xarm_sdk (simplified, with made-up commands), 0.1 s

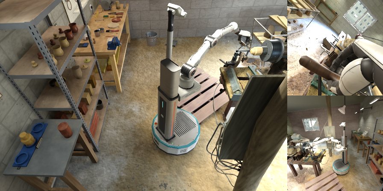R 951 31 273, 21 -22 -95, 85 -45 29, 26, tips 21 38 177, 30 86 178, 6 86 177, -18 82 172, -39 84 155. Base. Camera -969 -939 1387, 34 60 -72, 84 -53 -5
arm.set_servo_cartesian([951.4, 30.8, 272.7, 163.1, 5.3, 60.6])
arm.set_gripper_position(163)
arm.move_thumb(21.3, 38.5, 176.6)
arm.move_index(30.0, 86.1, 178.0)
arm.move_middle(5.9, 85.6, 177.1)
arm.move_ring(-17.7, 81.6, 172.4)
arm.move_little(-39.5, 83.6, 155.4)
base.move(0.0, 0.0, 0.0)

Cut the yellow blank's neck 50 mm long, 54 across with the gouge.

arm.set_servo_cartesian([950.2, 26.7, 272.3, 163.2, 5.6, 60.6])
arm.set_gripper_position(70)
arm.move_thumb(14.3, 66.1, 167.8)
arm.move_index(28.9, 72.1, 173.2)
arm.move_middle(6.5, 77.4, 174.0)
arm.move_ring(-17.1, 76.6, 170.5)
base.move(-0.1, -0.1, 0.0)
